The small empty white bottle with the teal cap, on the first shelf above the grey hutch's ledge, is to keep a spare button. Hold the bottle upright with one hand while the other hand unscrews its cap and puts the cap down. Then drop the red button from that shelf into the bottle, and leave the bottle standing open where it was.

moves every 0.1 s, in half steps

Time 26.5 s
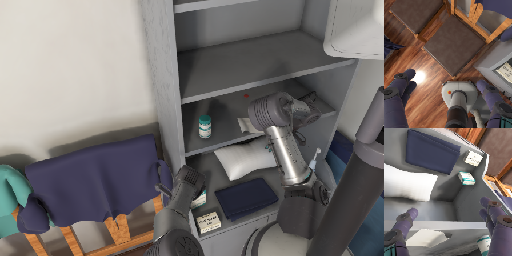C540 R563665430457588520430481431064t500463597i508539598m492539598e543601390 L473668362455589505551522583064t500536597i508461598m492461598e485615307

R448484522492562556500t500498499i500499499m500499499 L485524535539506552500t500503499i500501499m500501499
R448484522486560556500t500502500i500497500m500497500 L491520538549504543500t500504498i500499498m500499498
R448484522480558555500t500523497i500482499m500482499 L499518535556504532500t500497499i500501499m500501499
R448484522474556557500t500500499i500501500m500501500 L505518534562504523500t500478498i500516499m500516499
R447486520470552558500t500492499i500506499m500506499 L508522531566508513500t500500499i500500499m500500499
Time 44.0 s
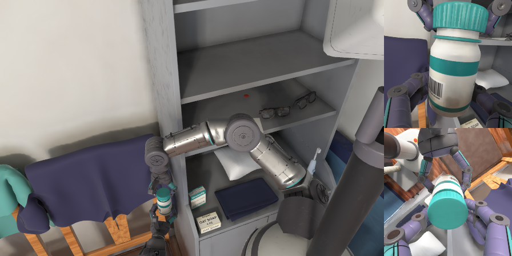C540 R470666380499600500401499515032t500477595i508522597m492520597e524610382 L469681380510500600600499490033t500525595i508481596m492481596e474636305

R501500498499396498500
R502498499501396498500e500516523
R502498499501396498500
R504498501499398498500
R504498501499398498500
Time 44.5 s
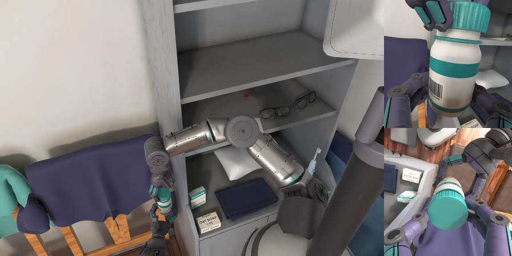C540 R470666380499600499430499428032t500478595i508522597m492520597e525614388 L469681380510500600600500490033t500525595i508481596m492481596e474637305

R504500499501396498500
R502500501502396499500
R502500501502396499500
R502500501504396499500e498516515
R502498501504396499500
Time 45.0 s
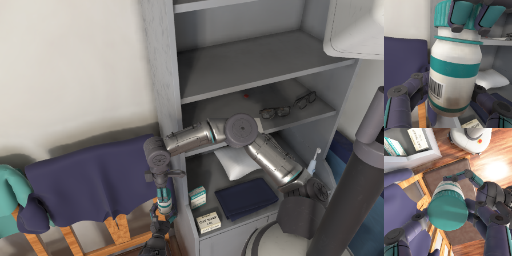C540 R470666380499600499519499402032t500477595i508522597m492520597e524617392 L469681380510500600600500490033t500525595i508481596m492480596e474637305

R502500501502396499500
R502500501502398499500
R502500499502398499500 L499498498500500500500
R502498499502408499500
R502496499500428500500
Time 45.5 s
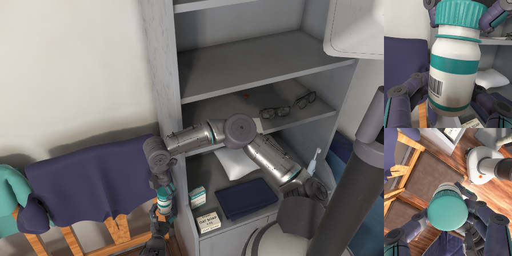C540 R470665380500600500588500452032t500477595i508521597m492520597e524620394 L469681380510500600600500490033t500525595i508481596m492481596e474636305

R502492499500456500500
R500492500500482500500
R500494500
R500496500500500500500
hold
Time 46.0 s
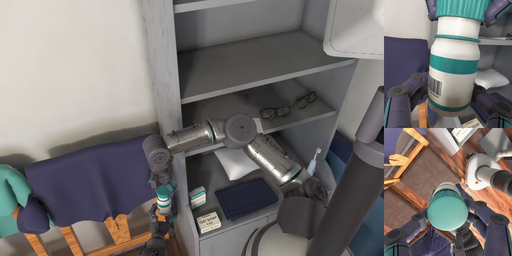C540 R470664380500600500594500465032t500477595i508521597m492520597e524620394 L469681380510500600600500490033t500524595i508481596m492480596e474636305

hold
hold
R502494499t500529488i500475490m500476490
R507488504500506500500t500525491i500478492m500479492e506500507
R521484517503522503500t500522493i500481493m500481493
R539484531507542504500t500520494i500482494m500483494 Lt500467484m500528487
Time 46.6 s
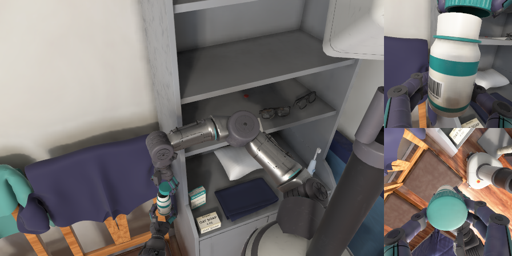C540 R473662383499600502589502455033t500476596i508521596m492520597e526619396 L469681379510500600600500490033t500524595i508481596m492480596e474636305

R559488548510566508500t500519495i500484495m500485495
R575496563513586509500t500518495i500485496m500486496
R585500568512594513500i500486496m500487496e590482542
R587502570512596515500t500517496e594492541
R586504572511598520500m500488496
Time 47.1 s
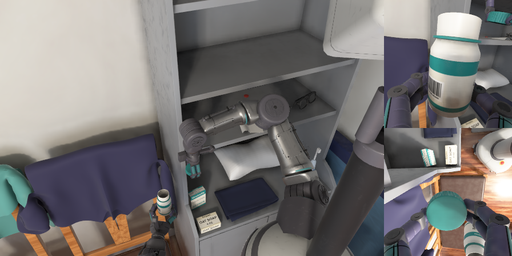C540 R494661400494599516528517406033t500476596i508521596m492520596e547614406 L469681380510500600600500490033t500524595i508481596m492480596e474636305

R586502572510598522500i500487497m500488497
R587502570509596525500t500516496
R587502570507594527500e597548530
R585504570506594531500i500488497m500489497e593590539
R583504571505592534500e582618536
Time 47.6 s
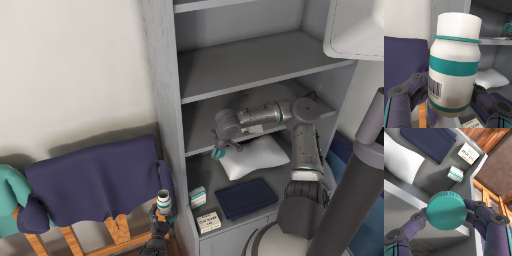C540 R516662420488595530442518421034t500475596i508521596m492520596e574624415 L469681380510500600600500490033t500524595i508481596m492480596e474637305

R579502572505588536500e570618521
R573504572505582534500e556604508
R550508569503562526500
R524510568500540516500
R499510566500520508500
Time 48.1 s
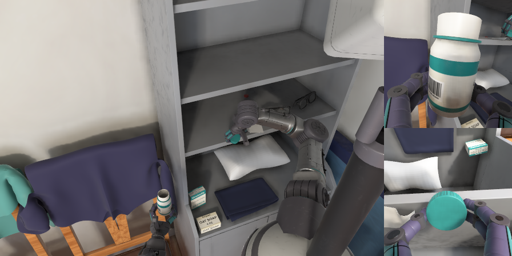C540 R529664439486591539406500466034t500475596i508521596m492520596e586646417 L469681380510500600600500490033t500524595i508481596m492480596e474636305

R486512564
R482512555
R485514543
R491514527
R495514512
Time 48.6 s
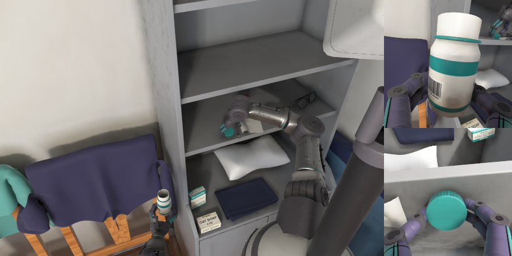C540 R526667450486591540406500467034t500475596i508521596m492520596e583643418 L469681380510500600600500490033t500524595i508481596m492480596e474636305

R497510503
R500508500
hold
hold
Rt500512498i500491499m500492498
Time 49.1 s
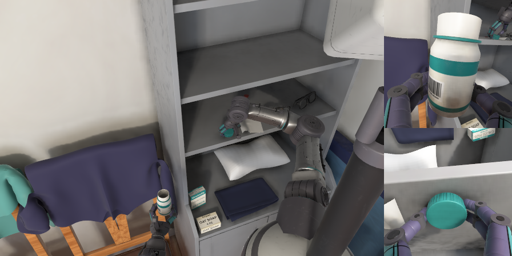C540 R525668451486591540406500467034t500475596i508521596m492520597e583643418 L469681379510500600600500490033t500524595i508481596m492480596e474637305

Rt500504500i500497500m500497500
Rt500499500i500500501m500501500
Ri500501500
Rm500501500
Rt500500499i500502501m500501500
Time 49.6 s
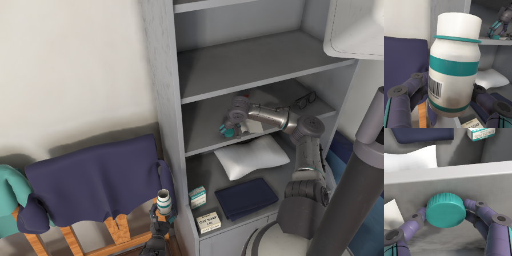C540 R525668451486591540406500467037t500473596i508521595m492521597e583643418 L469681380510500600600500490033t500524595i508481596m492480596e474637305

Rt500498500i500505501m500503500
Rt500494500i500510501m500509500
Rt500494500i500512501
Rt500497500i500514501
Rt500501500i500514501
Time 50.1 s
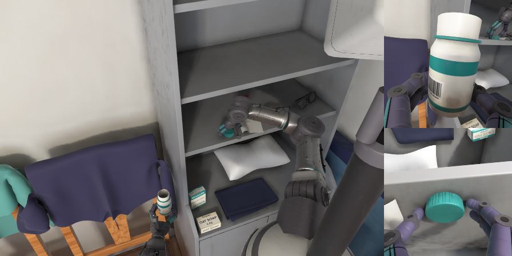C540 R526668451486591540406500467049t500467596i508526596m492529597e583643418 L469681379510500600600500490033t500524595i508481596m492480596e474636305

Ri500514501
R498502501502500499500i500513501
R494496510511500503500i500512501
R491486521523500508500
R491472536533508516500i500499500
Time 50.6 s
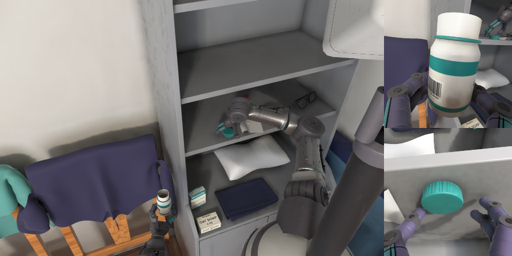C540 R524666454482585550405499467054t500469596i508539597m492530597e583644418 L469681380510500600600500490033t500524595i508481596m492480596e474637305

R494464545540520525500t500502500i500499500m500498500
R500472546532540533500t500505500i500495500m500495500
R508482544518556543500t500503500i500493500
R515490540509564549500i500489500m500495500
R519494538504568553500i500488500
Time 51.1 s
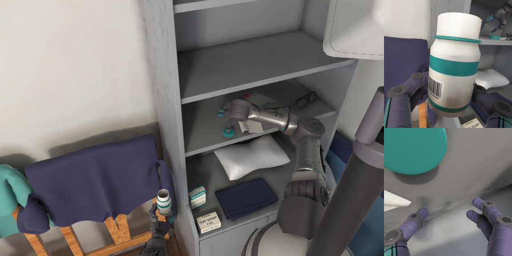C540 R526661466485566573406468509044t500472596i508530597m492525597e584645418 L469681380510500600600500490033t500524595i508481596m492480596e474636305

R520494536502570555500i500495500
R518494537505570557500t500503500i500495500
R518496537507568558500i500498500m500497500
R521496538509568558500t500508499i500494499m500493499
R521494538514566558500t500502500i500499500m500500499
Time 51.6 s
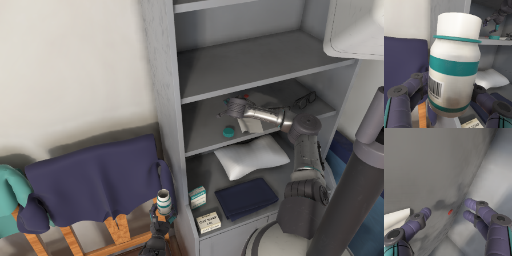C540 R531659477502558582456427553033t500477596i508522597m492520596e581642418 L469681380510500600600500490033t500524595i508481596m492480596e474636305

R518494537516566560500m500502500
R519496538518564559500
R519496538520562561500e474496505
R521496540525560562500
R522500544527556563500
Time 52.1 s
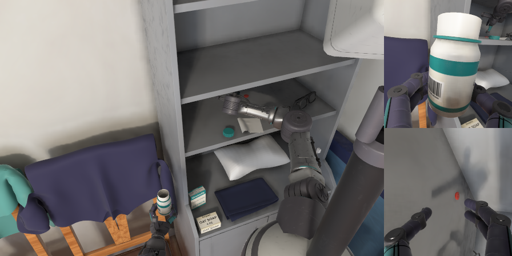C540 R536658488521548585532414541035t500476596i508523597m492523597e574639419 L469681380510500600600500490033t500524595i508481596m492480596e474636305

R525504553531544568500
R527510561534534572500
R531516568535524576500
R534520574536516579500
R533520570531510577500
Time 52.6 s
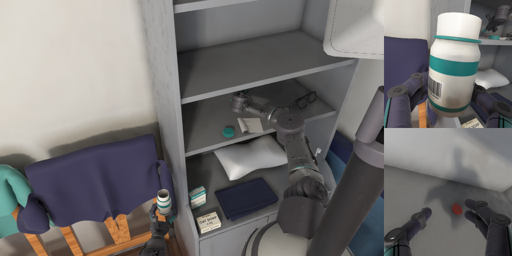C540 R544662505514534593587451505035t500476596i508523597m492523597e571642420 L469681380510500600600500490033t500524595i508481596m492480596e474636305

R533522562526506567500
R533522547517504547500
R531520531510502528500
R523514517
R516508506
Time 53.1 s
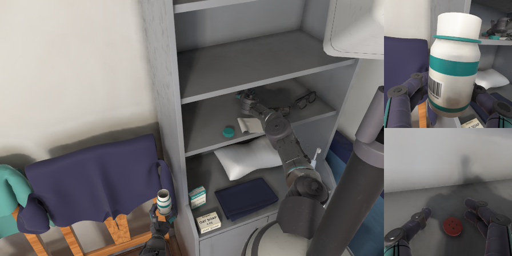C540 R551667515507527596598480499035t500476596i508523597m492523597e564648421 L469681380510500600600500490033t500524595i508481596m492480596e474636305

Lm500529486
R504500499500500500500
hold
R500500500
hold
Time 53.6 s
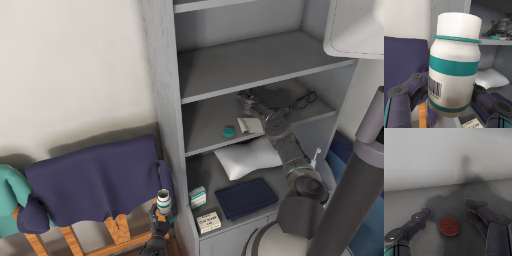C540 R552667515507527596598480499035t500476596i508523597m492523597e564648421 L469681380510500600600500490033t500524595i508481596m492481596e474636305

hold
Rt500502500i500498500m500498500
R502500499t500505500i500495500m500495500
R502500501501498496500i500495500
R505502503500496494500t500505500i500495500m500495500
Rt500505500i500495500m500495500
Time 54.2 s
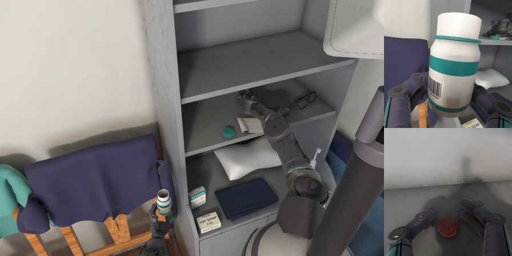C540 R553668516506527596597477500025t500482596i508518597m492518597e564649421 L469681380510500600600500490033t500524595i508481596m492481596e474636305

R502504501499498496500t500505500i500495500m500495500
R502506501t500503499i500497499m500498499
R502508499t500507497i500494498m500494498
R502508499t500501500i500499500m500499500
R502506499499500498500t500504500i500497500m500497500
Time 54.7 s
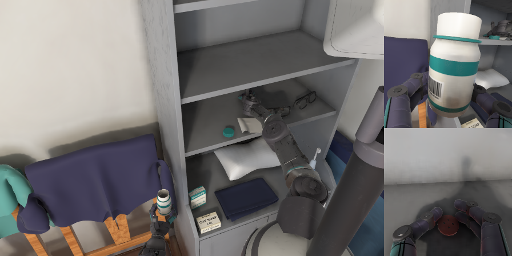C540 R553669516506527596597476501014t500488595i508513596m492513596e563650421 L469681379510500600600500490033t500524595i508481596m492481596e474636305

Rt500505499i500495499m500496499
R501504502500500500500t500507498m500495499
Rt500501500i500499500m500497500
R500504500t500495502i500504501m500500501
hold
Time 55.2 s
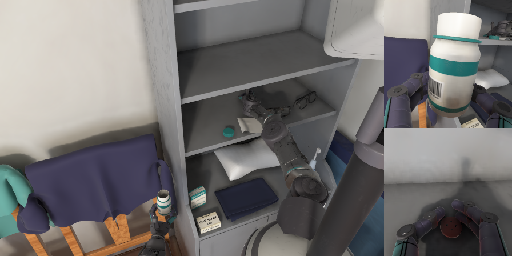C540 R553669516506527596597475501011t500490595i508511596m492513596e562650421 L469681379510500600600500490033t500524595i508481596m492481596e474636305

Rt500495501m500501501
hold
R499504498498500501500t500497501
R494504493t500497501
R491504488496500501500
